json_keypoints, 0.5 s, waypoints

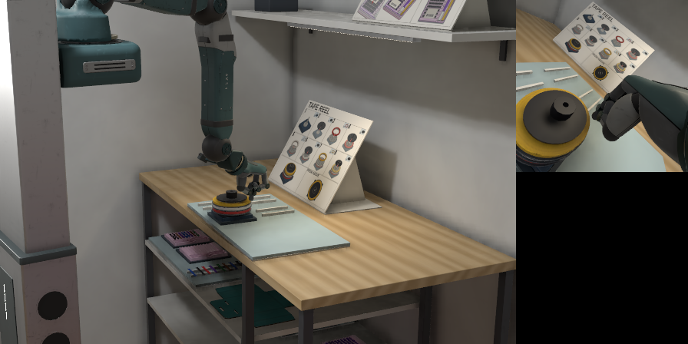R 570 143 78, 22 16 -96, 97 9 24, 0, tips 21 44 80, 20 36 119, 6 44 74. Camera -565 -1609 675, 53 81 -24, 84 -55 0
{"arm": {"points": [543.6, 124.3, 193.5, 560.5, 142.6, 75.7, 579.9, 144.4, 80.4], "thumb": [20.7, 43.9, 80.3], "index": [19.5, 36.0, 119.0], "middle": [5.7, 44.0, 74.2]}}

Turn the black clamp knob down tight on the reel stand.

{"arm": {"points": [505.1, 86.7, 192.4, 523.3, 104.2, 74.7, 542.7, 104.8, 79.5], "thumb": [20.8, 44.5, 80.5], "index": [17.5, 46.3, 123.5], "middle": [5.7, 44.0, 74.1]}}
